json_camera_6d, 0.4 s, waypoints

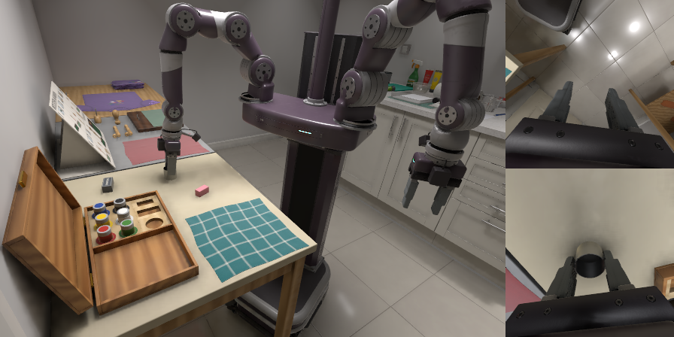R -307 0 1020, -16 89 42, 40 45 -80, 45. L 406 87 661, -6 88 47, 94 21 -27, 54. Base. Camera 532, 6 -88 -47
{"right": {"position": [-0.307, 0.000, 1.020], "rotation": [0.901, -0.040, 0.431, 0.402, 0.449, -0.798], "gripper": 0.045}, "left": {"position": [0.406, 0.087, 0.661], "rotation": [0.336, -0.430, 0.838, 0.940, 0.207, -0.270], "gripper": 0.054}, "base": [0.000, 0.000, 0.000]}

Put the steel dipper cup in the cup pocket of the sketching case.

{"right": {"position": [-0.306, -0.012, 1.010], "rotation": [0.900, -0.039, 0.434, 0.404, 0.448, -0.797], "gripper": 0.040}, "left": {"position": [0.406, 0.087, 0.661], "rotation": [0.336, -0.430, 0.838, 0.940, 0.207, -0.270], "gripper": 0.054}, "base": [0.000, 0.000, 0.000]}
